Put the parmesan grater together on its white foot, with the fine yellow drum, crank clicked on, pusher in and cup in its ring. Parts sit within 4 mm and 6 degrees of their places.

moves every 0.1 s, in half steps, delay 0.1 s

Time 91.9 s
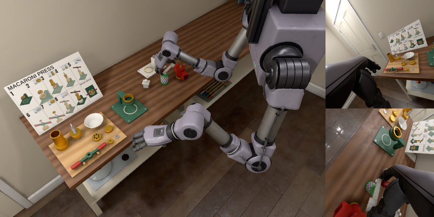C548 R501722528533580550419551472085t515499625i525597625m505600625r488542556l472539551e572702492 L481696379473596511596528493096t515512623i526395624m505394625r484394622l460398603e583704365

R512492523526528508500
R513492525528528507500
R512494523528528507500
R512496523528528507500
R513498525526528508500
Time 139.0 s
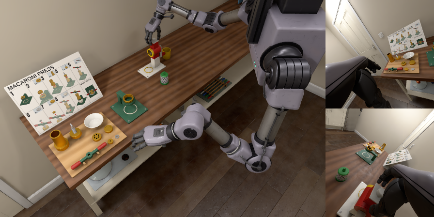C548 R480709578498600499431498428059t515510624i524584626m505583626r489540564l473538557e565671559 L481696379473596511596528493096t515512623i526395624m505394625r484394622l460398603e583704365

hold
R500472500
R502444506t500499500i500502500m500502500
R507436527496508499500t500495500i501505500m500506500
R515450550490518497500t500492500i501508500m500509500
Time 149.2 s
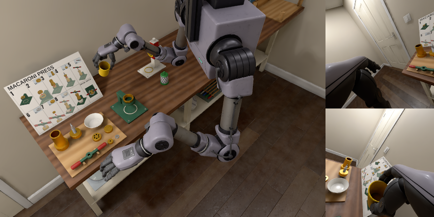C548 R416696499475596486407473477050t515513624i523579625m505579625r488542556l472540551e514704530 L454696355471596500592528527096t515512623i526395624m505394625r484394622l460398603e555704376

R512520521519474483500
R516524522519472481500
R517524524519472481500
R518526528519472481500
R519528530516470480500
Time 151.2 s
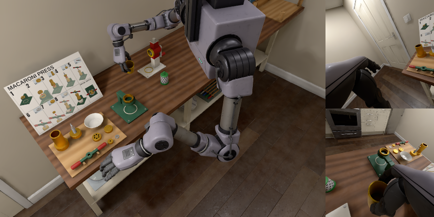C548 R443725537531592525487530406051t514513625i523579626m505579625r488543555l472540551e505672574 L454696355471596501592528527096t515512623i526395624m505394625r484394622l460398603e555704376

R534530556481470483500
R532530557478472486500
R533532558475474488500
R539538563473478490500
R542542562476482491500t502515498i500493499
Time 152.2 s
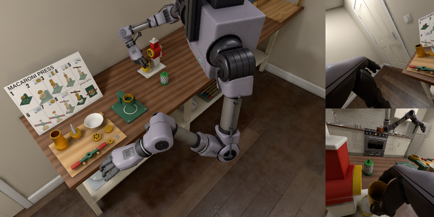C548 R465742565540591510524500403051t514513625i523579625m505579625r488543555l472540551e509666580 L454696355471596501592528527096t515512623i526395624m505394625r484394622l460398603e555704376

R508504506
R500500500
hold
hold
R500502500
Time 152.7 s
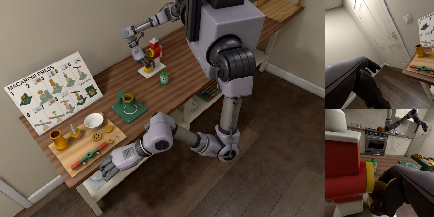C548 R468744567540591510524500403051t514513625i523579625m505579625r488543555l472540551e510665581 L454696355471596500592528527096t515512623i526395624m505394625r484394622l460398603e555704376

R501504502
R501506502
R498508501
R497508499
R499508498
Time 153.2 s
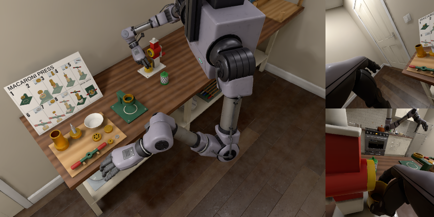C548 R468745567540591510524500403051t514513625i523579625m505579625r488543555l472540551e510666580 L454696355471596500592528527096t515512623i526395624m505394625r484394622l460398603e555704376

R500506500
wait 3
R500502500t501508499i500497500m500496499
Rt500499500i500499500m500499500
Ri500501500m500501500
hold
Rt500499500i500501500m500501500
Ri500501500m500501500
Rt500495500i500505500m500505500r500500501
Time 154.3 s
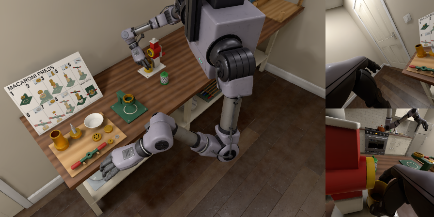C548 R467746567540591510524500403055t515511625i524581625m505580625r488543555l472540551e510668579 L454696355471596500592528527096t515512623i526395624m505394625r484394622l460398603e555704376

Rt500493500i501508500m500508500r500498505l500499504
Rt500493500i501508500m500509500r500499505l501498506
Rt500496500m500505500r500499505l500498506
Rr500499505l500499504
Rr500499505l500500503
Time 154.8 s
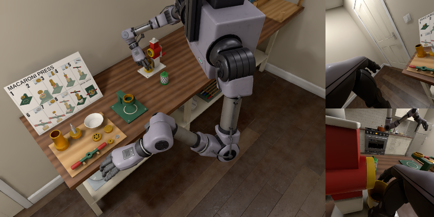C548 R467746567540591510524500403072t514503625i524590626m505590625r488541561l473538557e510668579 L454696355471596500592528527096t515512623i526395624m505394625r484394622l460398603e555704376

R496484499r500499504
R484460497t501501500
R479436495
R481418488
R488416485
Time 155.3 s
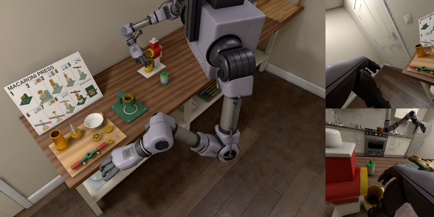C548 R465739566540591510524500403072t515503625i524590626m505590625r489540566l473538559e509662582 L454696355471596501592528527096t515512623i526395624m505394625r484394622l460398603e555704376

R495422485
R497432484
R499444485
R500460487
hold
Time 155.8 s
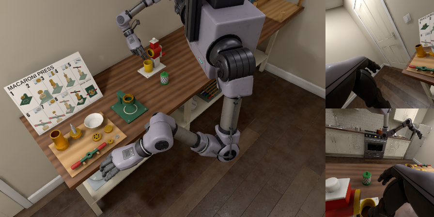C548 R463719562540591511524501403071t515504625i524590626m505590625r489540566l473538559e501634590 L454696355471596501592528527096t515512623i526395624m505394625r484394622l460398603e555704376

R499496498
hold
hold
hold
hold
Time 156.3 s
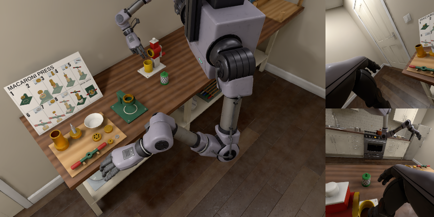C548 R463718561540591510524500403071t515504625i524590626m505590625r489540566l473538559e499628590 L454696355471596500592528527096t515512623i526395624m505394625r484394622l460398603e555704376

hold
hold
hold
hold
hold
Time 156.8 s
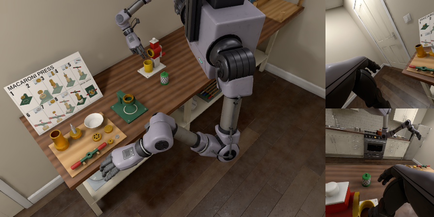C548 R463718561540591510524500403071t515504625i524590626m505590625r489540566l473538559e499628590 L454696355471596500592528527096t515512623i526395624m505394625r484394622l460398603e555704376

hold
hold
hold
hold
hold
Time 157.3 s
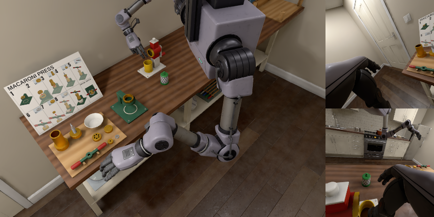C548 R463718561540591510524500403071t515504625i524590626m505590625r489540566l473538559e499628590 L454696355471596500592528527096t515512623i526395624m505394625r484394622l460398603e555704376

done
